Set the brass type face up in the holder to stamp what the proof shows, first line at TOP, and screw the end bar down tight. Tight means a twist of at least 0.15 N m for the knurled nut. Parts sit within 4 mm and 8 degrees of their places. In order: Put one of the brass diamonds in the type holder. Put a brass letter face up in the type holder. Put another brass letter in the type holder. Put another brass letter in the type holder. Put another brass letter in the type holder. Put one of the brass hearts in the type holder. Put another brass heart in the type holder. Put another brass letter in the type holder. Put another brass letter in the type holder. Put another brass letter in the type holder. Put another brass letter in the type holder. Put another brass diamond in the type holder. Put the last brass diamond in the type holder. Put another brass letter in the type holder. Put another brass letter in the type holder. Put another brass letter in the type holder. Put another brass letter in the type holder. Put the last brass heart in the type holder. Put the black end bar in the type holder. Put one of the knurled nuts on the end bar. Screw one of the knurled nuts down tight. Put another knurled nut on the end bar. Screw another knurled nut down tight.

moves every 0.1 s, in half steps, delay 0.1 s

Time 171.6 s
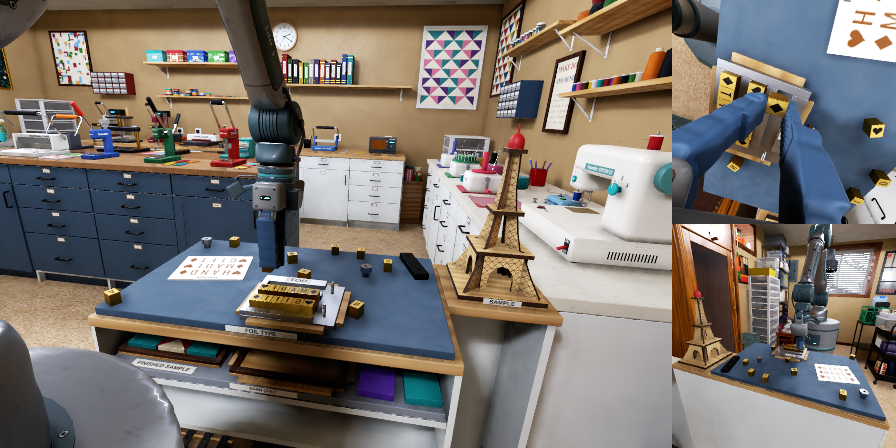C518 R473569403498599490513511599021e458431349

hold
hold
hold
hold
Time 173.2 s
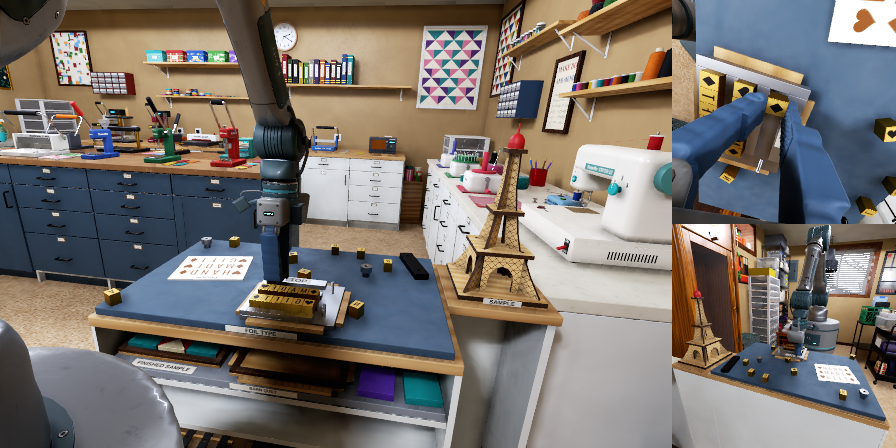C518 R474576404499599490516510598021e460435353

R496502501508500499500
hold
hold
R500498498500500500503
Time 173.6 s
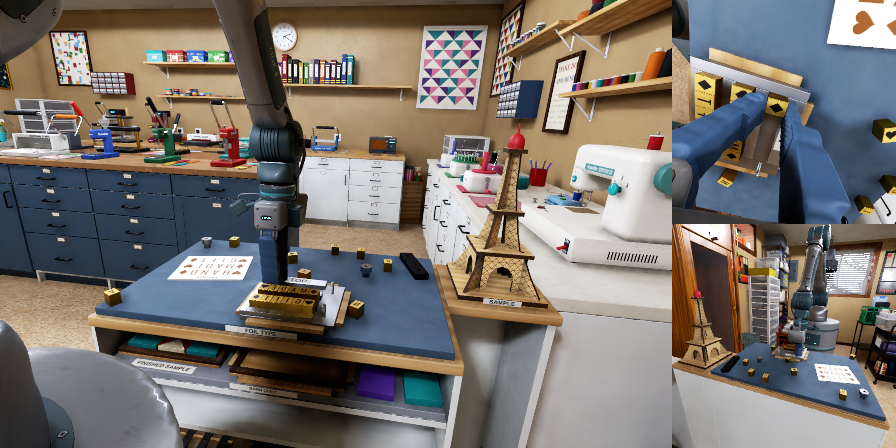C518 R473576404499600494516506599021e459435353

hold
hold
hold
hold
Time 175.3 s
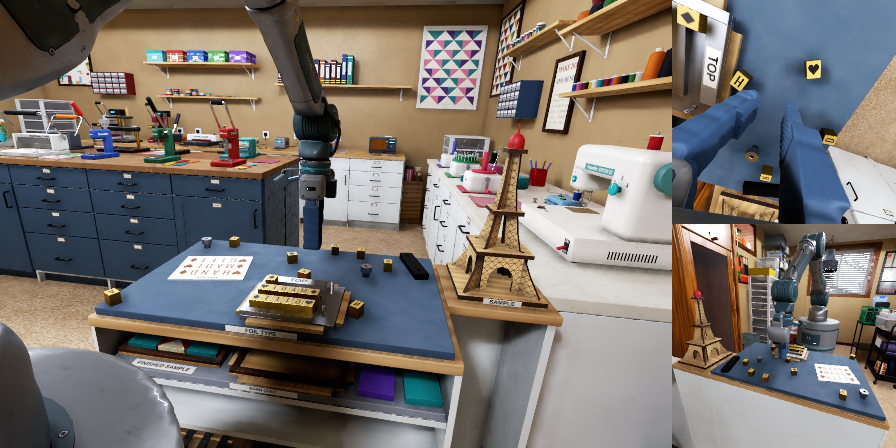C518 R490569434499600497507503600029e466446361

R555504591506492498500
R543510574504494498500
R529516551504496498500
R518518532504496500500
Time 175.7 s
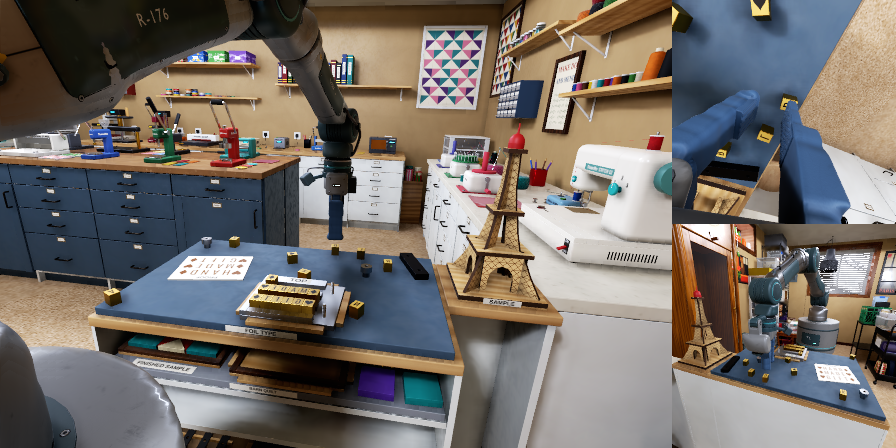C518 R501571453500600498501502600029e472464370

R508510514
hold
hold
hold
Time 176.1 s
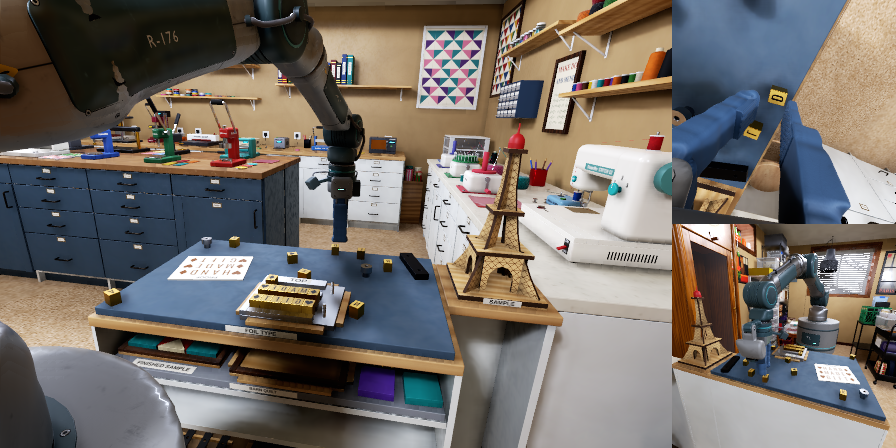C518 R503573456500600500499500600029e473471373

R500506500
R500516502
R500530502
R500534498500498500497
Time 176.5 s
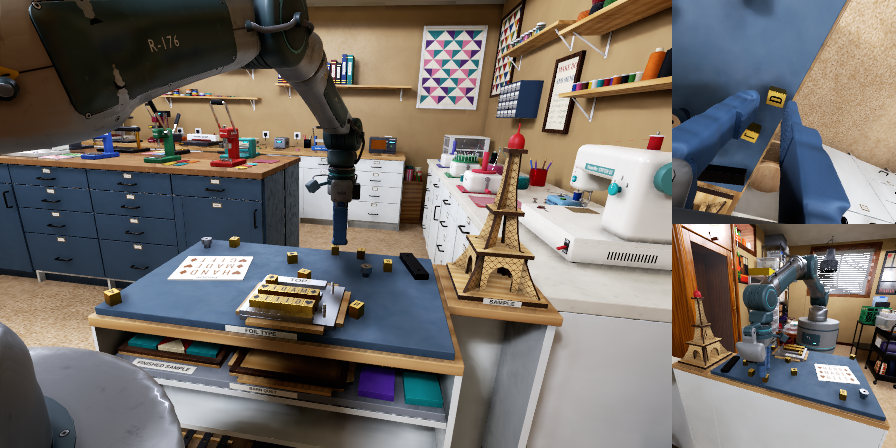C518 R503576456500600500500500600029e474472373

R500524494
R500510492
hold
hold
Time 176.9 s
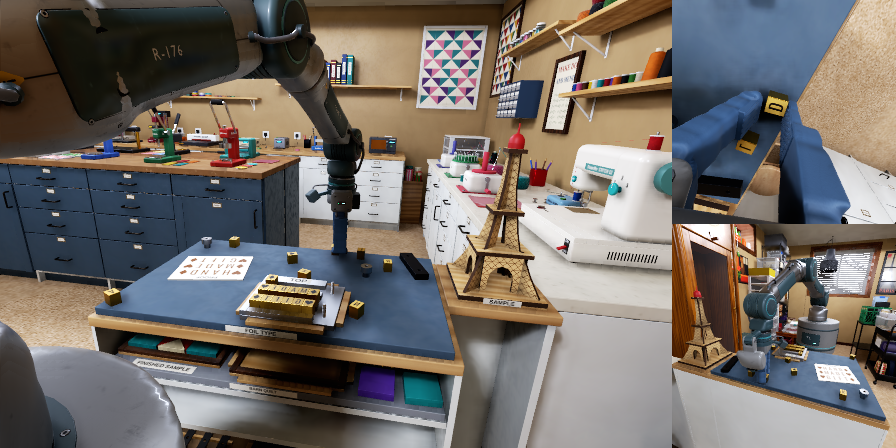C518 R503581456500600500499500600026e474475374

hold
R498498498500500500493
hold
hold
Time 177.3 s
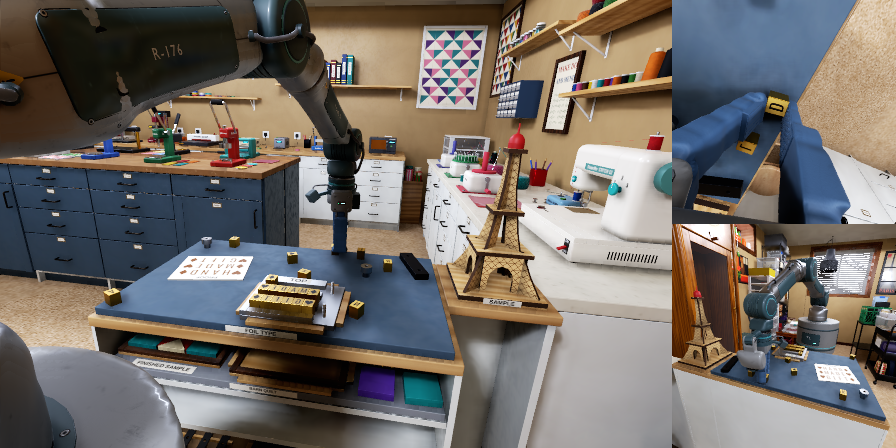C518 R503581456500600500499500600021e474475374

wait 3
R500488498
R500478498
R500460496
R496450492
R488446474500502498500
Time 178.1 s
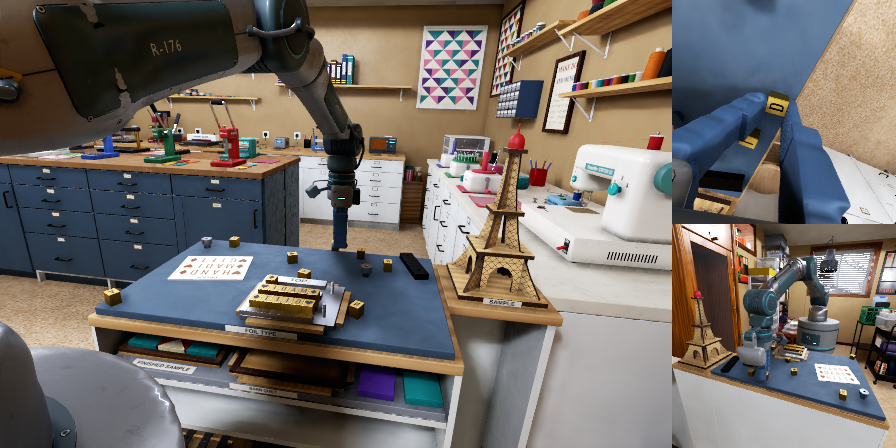C518 R503577456500600500499500600021e474472373

R477452450498506500500
R462462420496508500500
R453476398494508500500
R449488387492510500500
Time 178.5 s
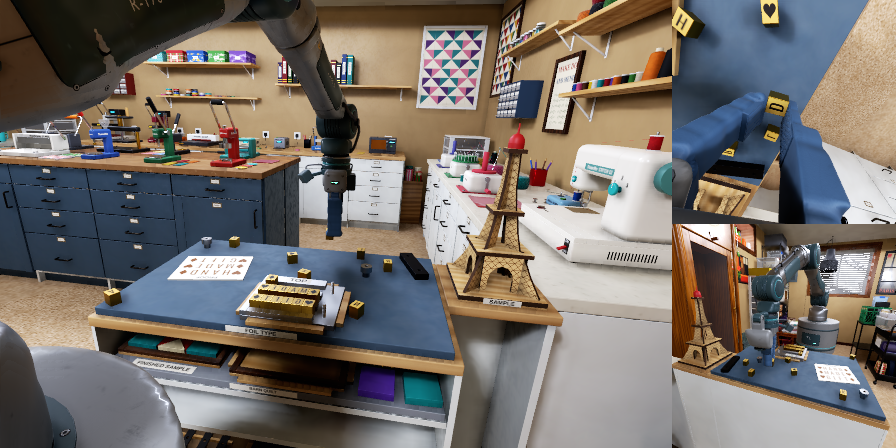C518 R498567446500600499502501600021e470457367

R447496386492510502500
R447500387492510502500
R449502390492510501500
R456506402492508501500
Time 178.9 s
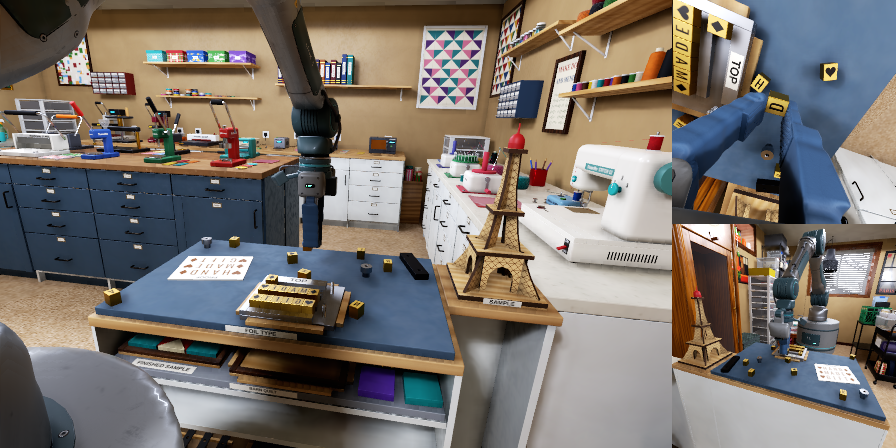C518 R487566422499600495510505599021e465440356

R464512420494508501500
R475516445
R483516464496502503500
R491510483
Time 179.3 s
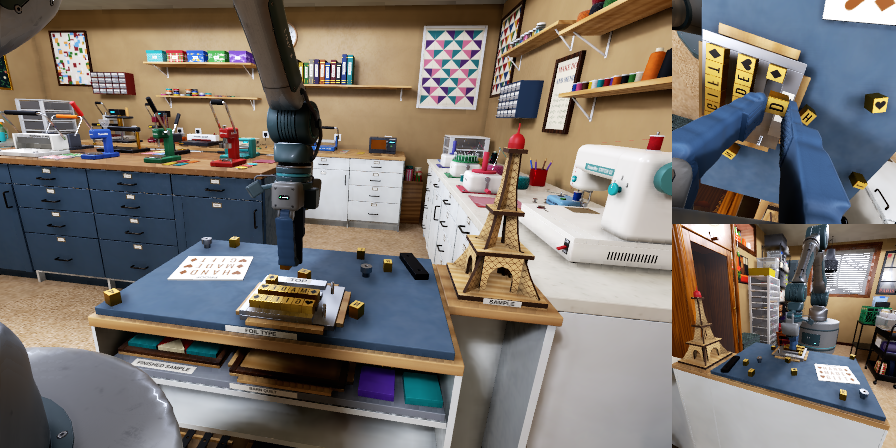C518 R480569405499600491515509598021e462433350

R497502494498502500500
hold
R500496498
R500500498
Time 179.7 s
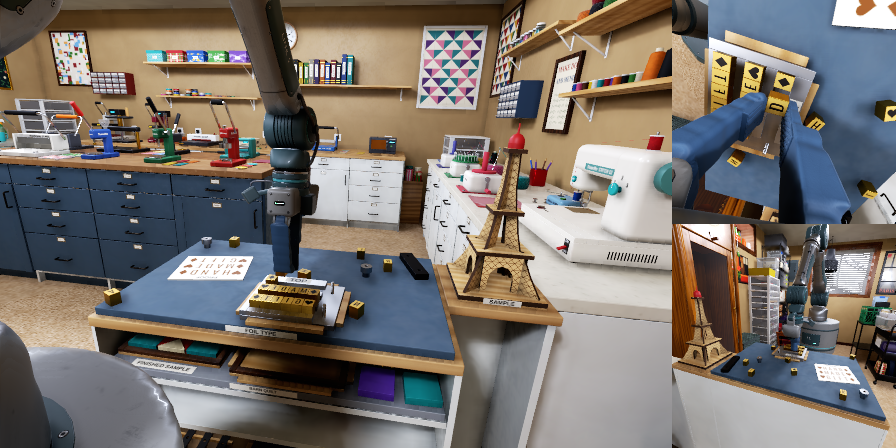C518 R478570403498599490516510598021e462433350

R500512498
R500524498
R500524498
R500514500
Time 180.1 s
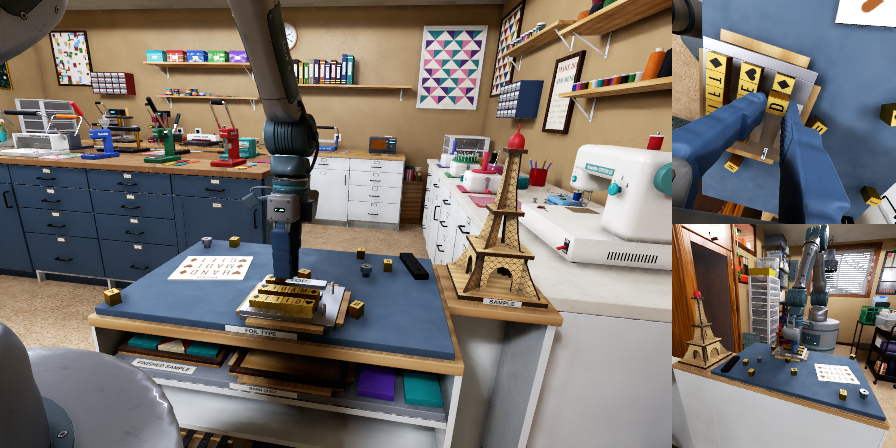C518 R478574403498599490516510598021e462434352

R498504500
R498502500502500500500
R496502501506500499500
R496502499508500499500
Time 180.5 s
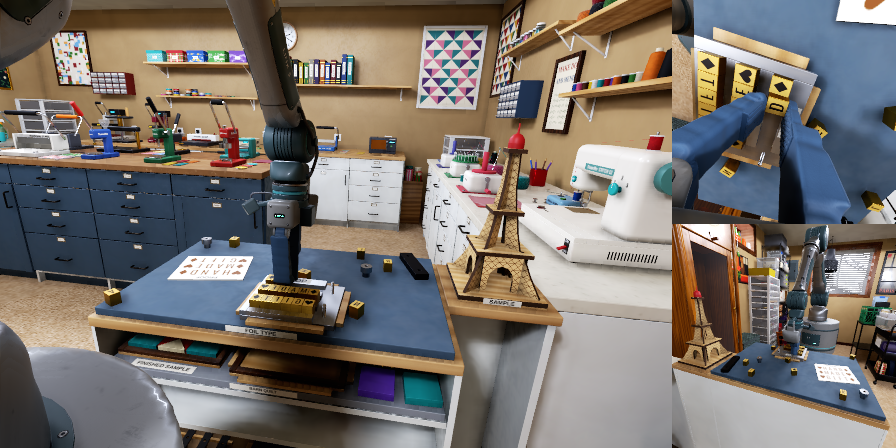C518 R478576403499600491516509598021e462436353

hold
hold
hold
R498498498500500500503
hold
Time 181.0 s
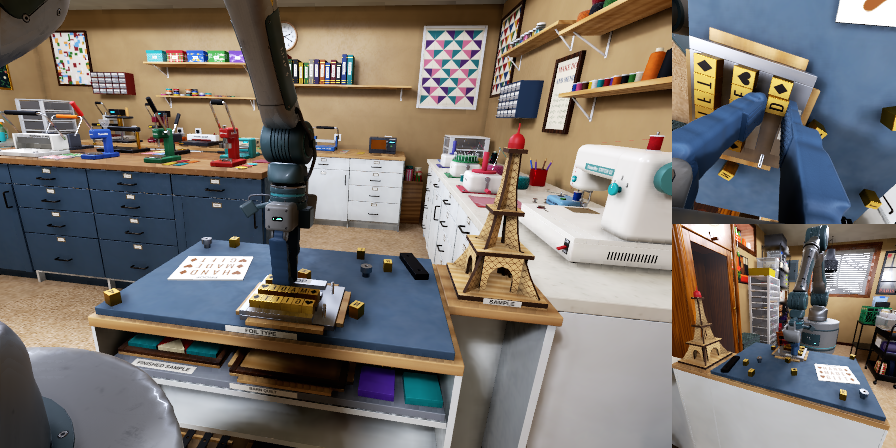C518 R478577403499600494516506599021e462435352

hold
hold
hold
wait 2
R502486498
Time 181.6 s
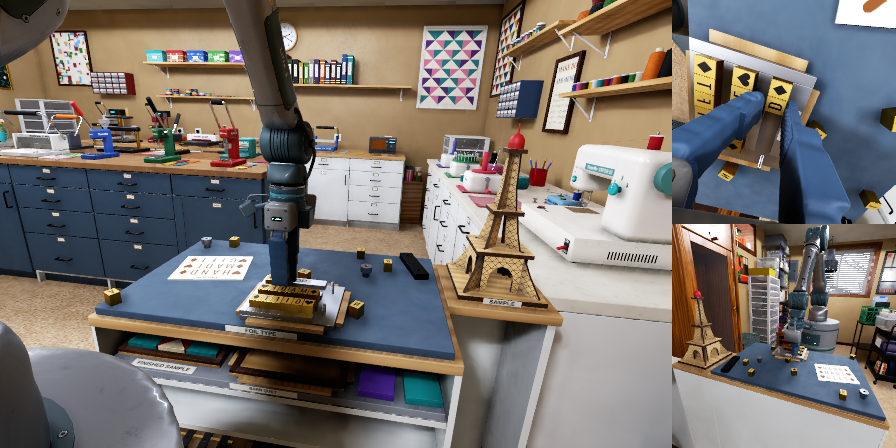C518 R478577403499600494516506599024e462435352

R500474498
R500460498
R504456497500500500505
R520468489502506500500
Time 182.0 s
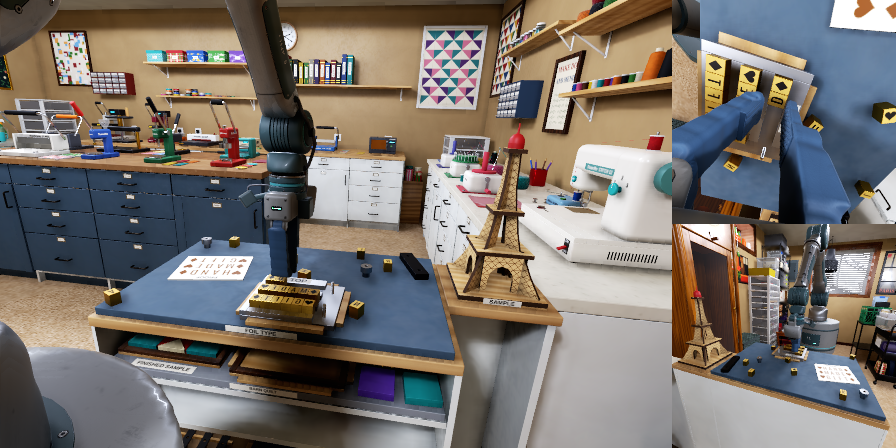C518 R478571403499600494516506599024e461433350

R543488477502514500500
R571498463504524499500
R590498452504532499500
R598496447504534499500
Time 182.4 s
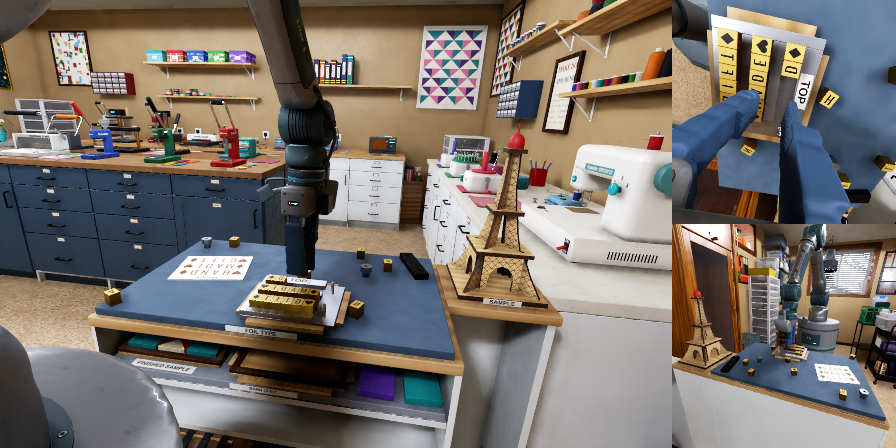C518 R489568398499600496529504596029e465430345

R596498448504534499500
R583504455503530497500
R568510462503524496500
R547518474503516496500
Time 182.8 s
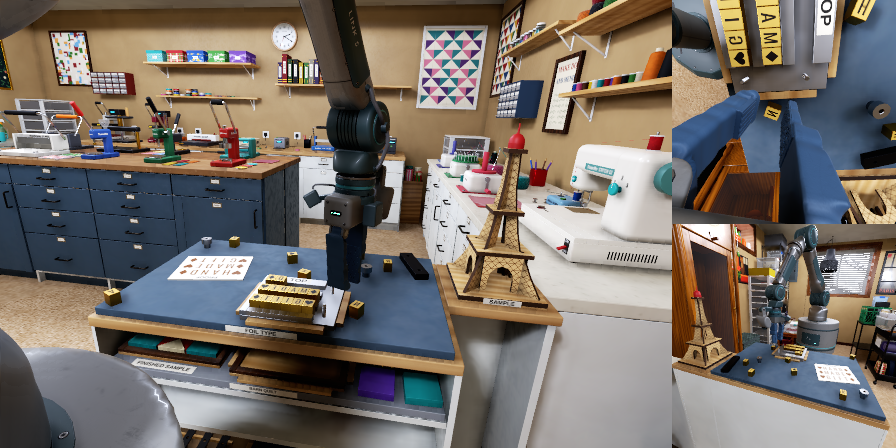C518 R508569388499600499550501586029e476429339

R529520482501510497500
R512512492
R503502498501502497500
hold
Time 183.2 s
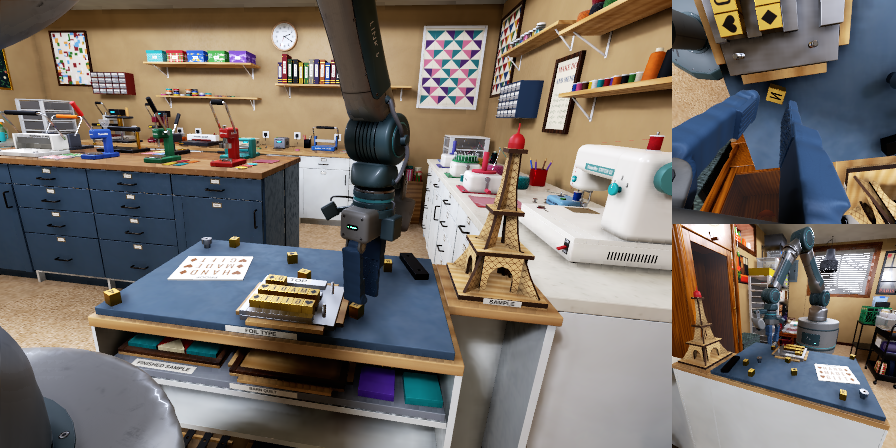C518 R514573385500600500556500583029e481431338

R496496498500500500500
R497496499
hold
R499500498
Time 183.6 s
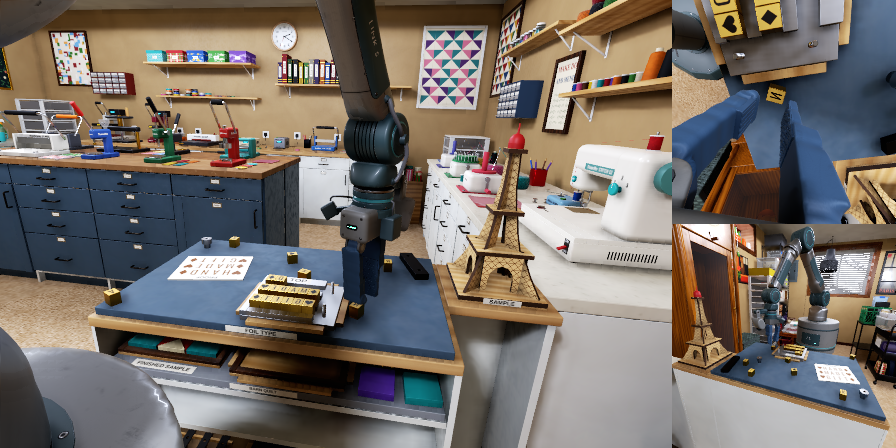C518 R514572385500600500556500583029e481431338

R497506499
R497516499
R497528499
R497536499500498500497
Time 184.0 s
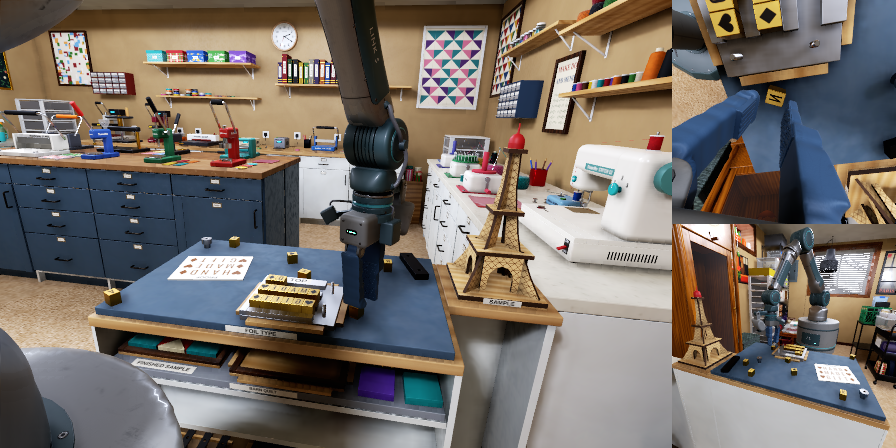C518 R514575385500600500556500583029e481432339

R498526497
R496510493
hold
hold
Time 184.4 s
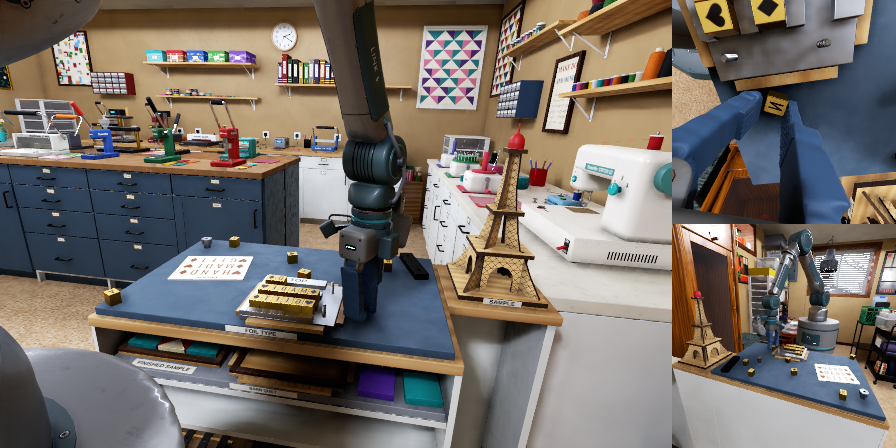C518 R513580384500600500555500583026e483435342

hold
R497498499500502500493
hold
hold
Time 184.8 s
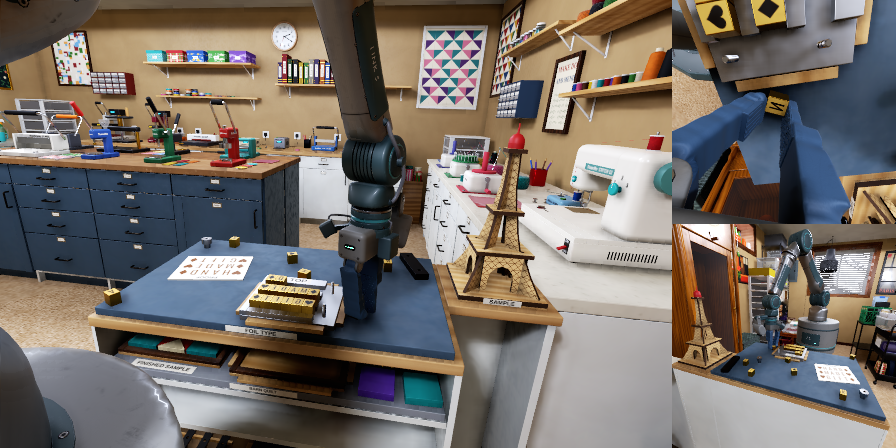C518 R513580384500600500556500583021e483435342

R499498498
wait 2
R499490498
R499478498
R499462498
R496450501500498500500
